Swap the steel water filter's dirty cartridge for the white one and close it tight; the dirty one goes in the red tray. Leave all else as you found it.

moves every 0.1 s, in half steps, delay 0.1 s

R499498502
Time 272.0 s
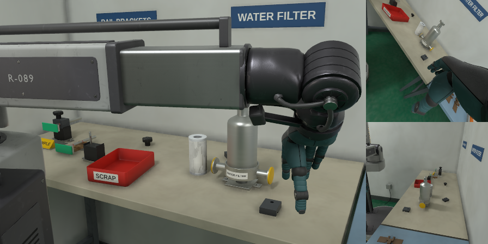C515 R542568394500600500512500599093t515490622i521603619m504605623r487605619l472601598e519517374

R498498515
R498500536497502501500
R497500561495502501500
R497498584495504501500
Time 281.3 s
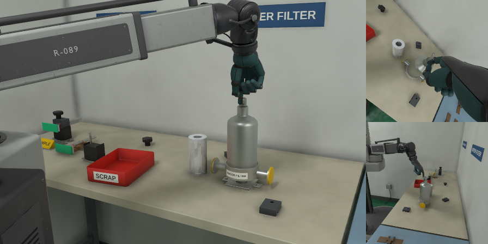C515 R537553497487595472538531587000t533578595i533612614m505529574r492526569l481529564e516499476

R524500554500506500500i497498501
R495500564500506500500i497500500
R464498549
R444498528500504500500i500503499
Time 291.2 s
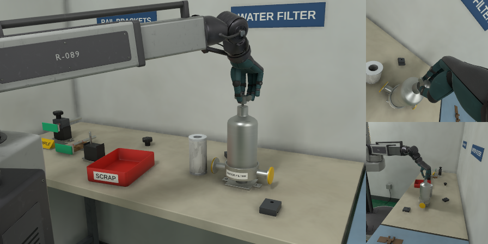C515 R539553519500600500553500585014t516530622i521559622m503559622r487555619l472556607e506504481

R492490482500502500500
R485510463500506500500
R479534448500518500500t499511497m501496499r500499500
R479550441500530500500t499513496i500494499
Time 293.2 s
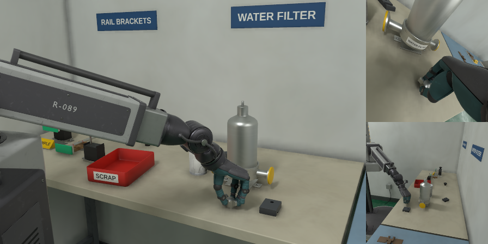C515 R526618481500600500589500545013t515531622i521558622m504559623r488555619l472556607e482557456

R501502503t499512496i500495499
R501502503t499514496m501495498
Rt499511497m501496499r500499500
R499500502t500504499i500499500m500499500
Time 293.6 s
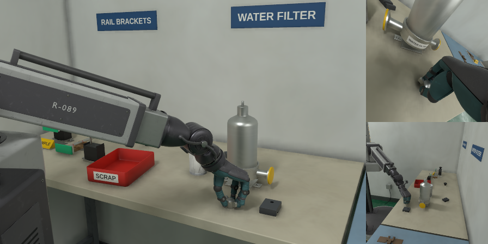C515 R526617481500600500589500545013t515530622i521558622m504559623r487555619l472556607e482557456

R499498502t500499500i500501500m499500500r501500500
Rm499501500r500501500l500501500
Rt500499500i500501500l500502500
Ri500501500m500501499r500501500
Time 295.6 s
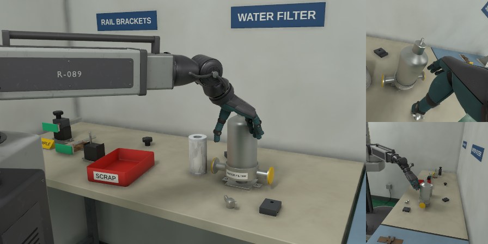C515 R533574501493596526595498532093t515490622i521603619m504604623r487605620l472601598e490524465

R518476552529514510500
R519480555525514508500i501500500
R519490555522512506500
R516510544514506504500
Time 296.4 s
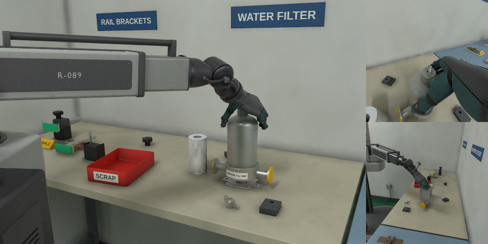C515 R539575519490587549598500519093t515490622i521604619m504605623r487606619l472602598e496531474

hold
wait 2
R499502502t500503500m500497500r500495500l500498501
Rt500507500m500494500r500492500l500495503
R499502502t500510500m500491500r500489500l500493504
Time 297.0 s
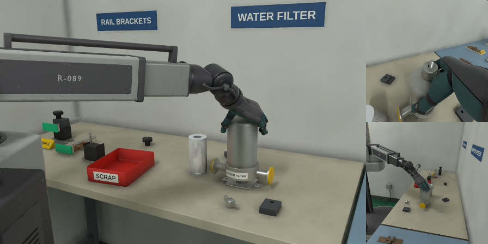C515 R539577519490587549598500519093t515492622i522604619m504603623r487603619l472600599e496532474

Rt500510499m500489499r500489500l500494503
Rt500498500m500489500r500494500l500493503
Rt500514501i499490503m500498500r500503500l500501500
Rt501533499i499482505m500494501
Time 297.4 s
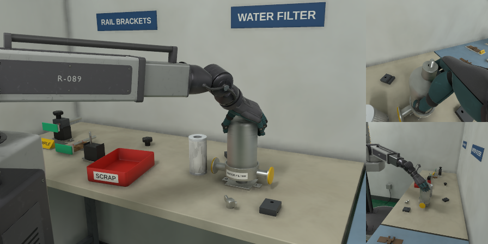C515 R539578519491587549598500519090t515495622i522604619m504595623r487593619l472592603e496532474

Rt502549493i499477504m500491500
Rm500490500r500499500
Rt502548493i499476504m500488500r500493501l500499500
R501496503m500487500
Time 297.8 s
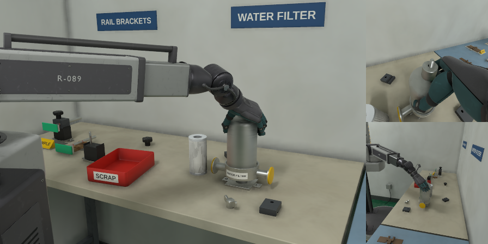C515 R539577519490587549598501519085t515499623i521602620m504596623r487594620l472595602e496532474

R501488503t502547492
R501476503m501487500r500498500
R499460502
R499432502
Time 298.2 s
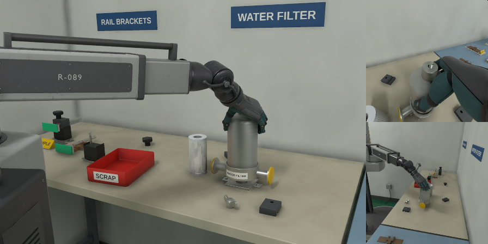C515 R539574519490587549598501519085t514499623i521602620m504596623r487593620l472594602e496530474

R499404502
R500392500
R498392499
R500394500
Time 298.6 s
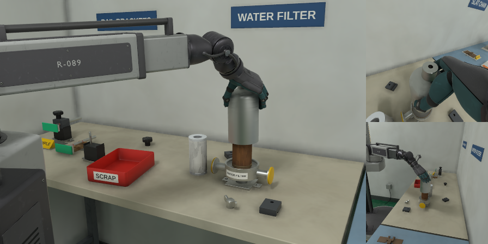C515 R540554519490587549598500519085t513499623i521602619m504596623r487594620l472594602e496515474

R502394501
R509398496t505546492m500486500r501498500
R522402490
R544424477500504500500
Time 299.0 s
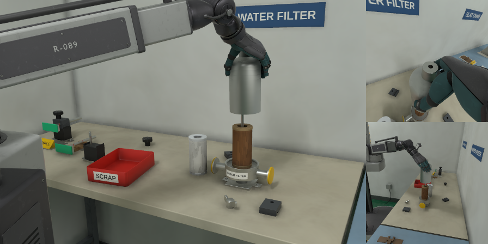C515 R541532518490587549598500519085t514499623i521602619m504596623r487594619l472594602e497496473

R560450468500510500500
R564480466500510500500t505546492r500499500
R559506470501510498500
R553520473501510498500
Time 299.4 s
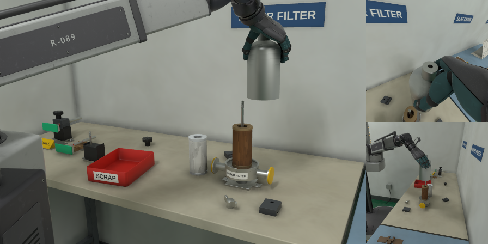C515 R556525510494587550599500512085t515499623i521602619m503596623r487594619l472594602e510488469

R550528474500510500500
R554544471498512499500
R558560469498514499500
R550574474500510500500
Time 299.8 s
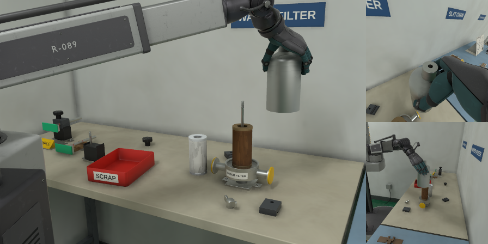C515 R568535504498587550600501503085t515499623i521602619m503596623r487594619l472594602e519496466

R543582479500506500500
R530588485498504499500
R519596491
R510596494
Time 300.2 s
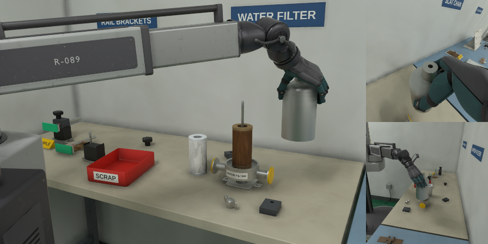C515 R576553500499587550600501500085t515499623i521602619m503596623r487594619l472594602e524509463

R504596498
R498598499
R497596501
R497588501
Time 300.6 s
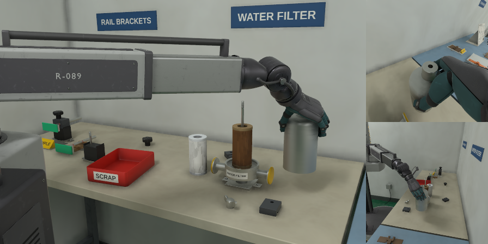C515 R577578499499587550600500500085t515499623i521602619m503596623r487594619l472594602e526533463

R497576501
R497556501t503546492i500477504m501486500r500500501
R499532502
R499510502r500496501
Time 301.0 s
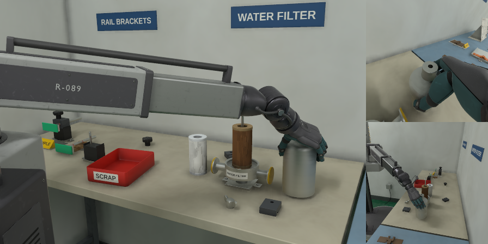C515 R577591499500587550600500500085t514499623i521602619m504597623r487594620l472594602e526543463

R497500501
hold
hold
Rt503535496i499483503m500489500r500497500l500499501
Rt501512500i500494501m500496500r500499500l500500501
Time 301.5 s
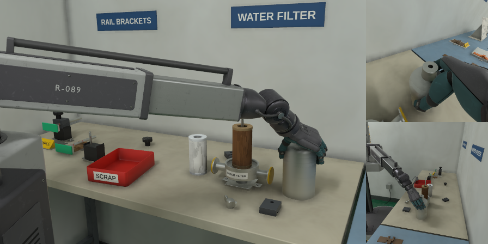C515 R577592499500587550600501500085t514499623i521602619m504597623r487594620l472594602e526545463

Rt500499500i501500500m500501500r500501500
Ri501500500l500503499
Rm500501500r500501500
R498494503t500500501r500501500
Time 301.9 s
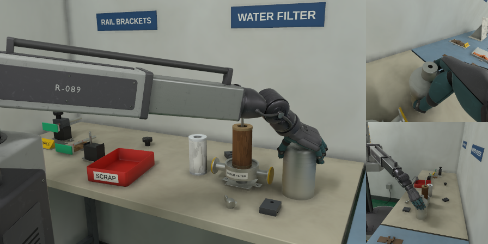C515 R577592499500587550600500500089t514497623i522603619m504599623r487595620l472596601e526544463

R498478503t500499500m500502500r500502500
R496456502t500499500i499499500m500501500
R490426506
R478408513t500498500m500502500r500503500l500502499
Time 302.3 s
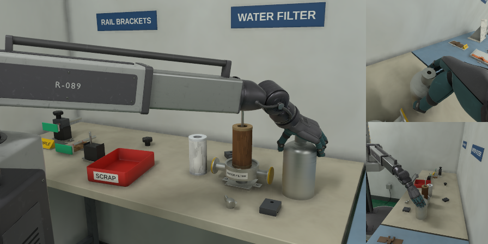C515 R576582500500587550600500500090t514496623i521602619m504600623r487597620l472597601e525536463

R453418525500496500500i500501500m500503500r500504500
R428438539500492500500t501497500m500504500r501504501l500503499
R413464549500488500500t501497499i500501500m500503500l500503499
R407482552500484500500t501497499r501503500
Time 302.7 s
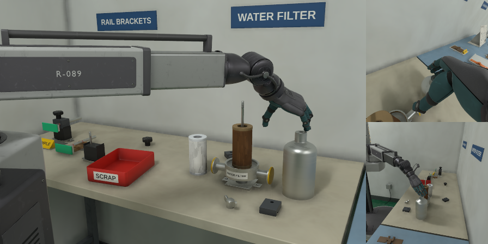C515 R562568507497587549600500505093t515493623i521603619m504604623r487602621l472599600e513524468

R404492553500482500500m500501500r500504499l500502499
R408498550502484501500
R428500539502486501500t500499500
R452500527500490500500
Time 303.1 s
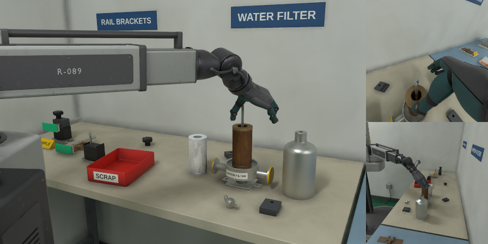C515 R543567517492587549599500517093t515491622i521603619m504605623r488606620l472601599e498524472

R474500517
hold
hold
hold
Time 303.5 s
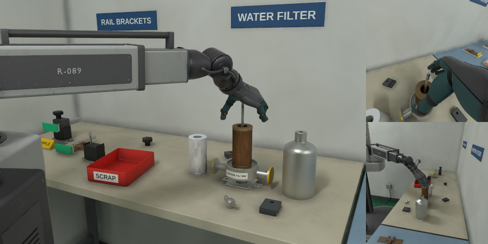C515 R539567518491587549598500518093t515490622i521603619m504605623r488606620l472601599e496524473

R501512503t500504500i500497501m500497500r500496500l500498501
R501528503t500507500i500494502m500493500r500493500l500495503
R501542503t500510500i500491503m500491500r500490499l500493504
R499550502t500511500i500492502m500490500r500490499l501493503
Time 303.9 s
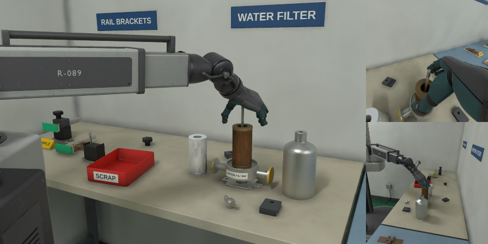C515 R539573519491587549598500519086t515497622i521598621m504598623r488598620l472597601e496528473

R499544502t500511500i500492502m500489500r500490500l501493503
R499530502t500511500i500492501m500489500r500490500l500492503
R499516502t500510500i500490501m500489500r500489500l500493502
Rt500507500m500495500r500495500l500492502
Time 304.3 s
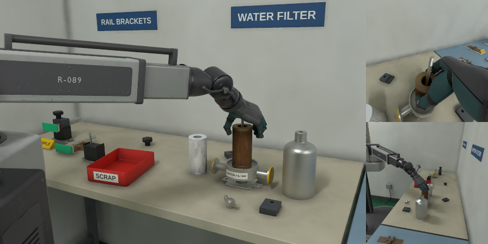C515 R539580518491587549598500519061t515510622i521587623m504585623r488585619l472587605e496534473

Ri500494500m500495500r500495500l500498501
Rt500494500i500499500m500499500r500495500l500497501
Rt500503499i500497500m500497499l500496501
Rt501513498i500493500m500496499
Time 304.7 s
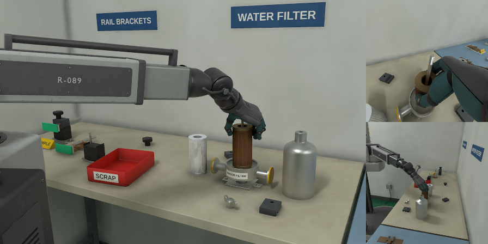C515 R539580518491587549598500519058t515509622i521582623m504582623r488579619l472582606e496534473

Rt501521497i499487500m500491499r500497500l500495501
Ri499488499r500497500
Rt501520497i500486499m501489499r500496500l500496501
Rt501520496r500497500
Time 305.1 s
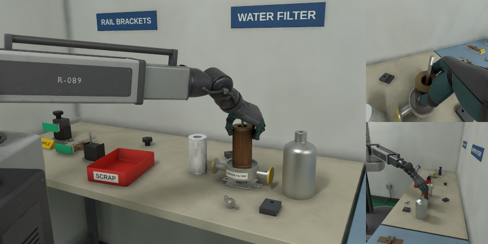C515 R539580518491587549598500519053t515512622i521580623m504581623r488576619l472577607e496534473

hold
Rt500520496i499489499m500491498
Rt499517496i499490499m500492498r500497500
Rt499515497r500498500
R501494503t499513498i500491500
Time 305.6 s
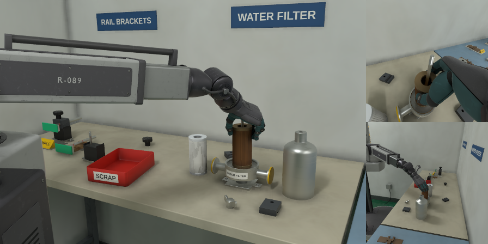C515 R539580518491587549598500519053t516512623i521580623m504581623r488575620l472575608e496534473

R501486503t499511498i500492500m500493499r500497499
R499476502t498511498i500493500r500498499
R499464502t498510498
R499436502r500499500
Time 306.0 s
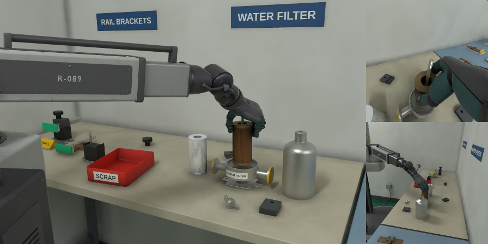C515 R539576518491587549598500518054t516512623i521580623m504581623r487574619l472575608e496530473

R499410502
R499398502
R499398502
R499396502
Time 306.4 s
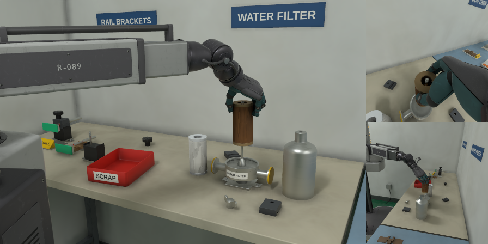C515 R539556518491587549598500518054t515512623i521580623m504581623r487575619l472575608e496512473

R498396503
R492398505
R484406507
R464432514500498500500
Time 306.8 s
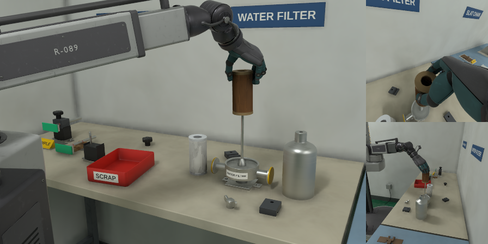C515 R539536518491587549598500518054t515512623i521580623m504581623r487575619l472575608e495498474

R443462522500494500500
R427502529500484500500
R418532533502474501500
R414550531502470501500
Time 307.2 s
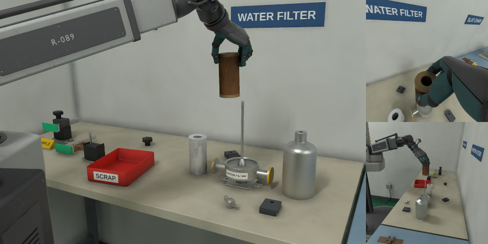C515 R525528523487587548596500527054t515512623i521580623m504581623r487575619l472575608e484493475

R419556531500470500500
R422558530500470500500
R420560529499468502500
R420560529499468502500
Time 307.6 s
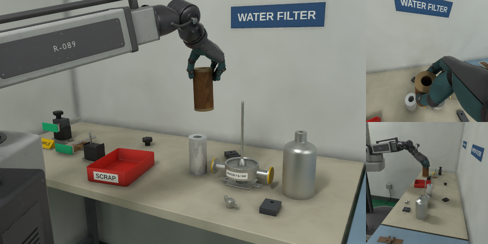C515 R506540529477587544588500548054t515512623i521580623m504581623r487575619l472575608e475503477

R422558530500470500500
R422560530500470500500
R422560530499470502500
R422560530499470502500
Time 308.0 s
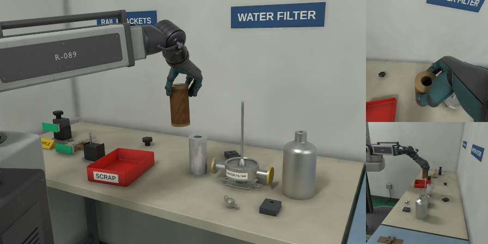C515 R491552535468587538576500564054t515512623i521580623m504581623r487575619l472575608e469511479

R421560532500468500500
R419558531500468500500
R422558530500470500500
R421560532499470502500
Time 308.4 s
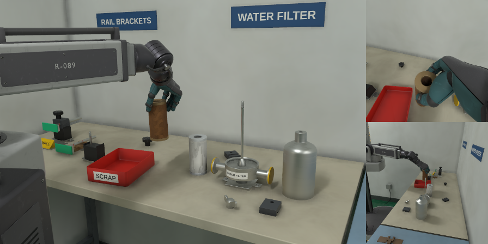C515 R470566541460587528557500582054t515512623i521580623m504581623r487575619l472575608e459524485

R421560532499470502500
R422560530502474501500
R424562527502480501500
R440568523500490500500
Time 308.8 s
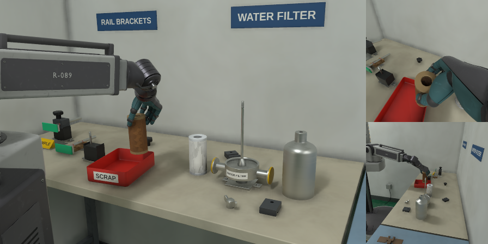C515 R452579547454587520539500592054t515512623i521580623m504581623r487575619l472575608e452535492

R460568516
R479554508
R494534503
R501516503
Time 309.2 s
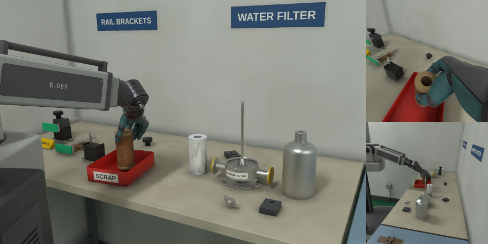C515 R444592550454587519537500593054t515512623i521580623m504581623r487575619l472575608e447544494

R502504501
hold
hold
R501500503t499508499i500495500m500495500r501499500
Rt500503500i500498500m500498500r500499500
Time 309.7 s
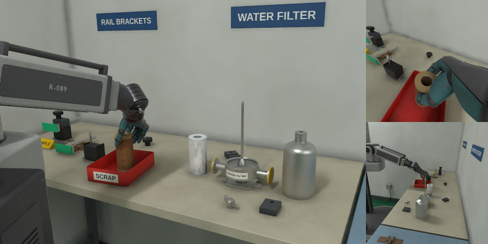C515 R445593550454587518537500593054t515512623i521580623m504581623r488575619l472575608e447544494

Rt500499500i500501500m500501500r500501500
Rl500501500
Ri500501500m500501500r500501500l500502500
R502496501t500499500i500501500m500501500r500502500
R500480500t500497500i500503500m500503500r500503500l500504499
R500462500t500493499i500507500m500506500r500509500l500508498
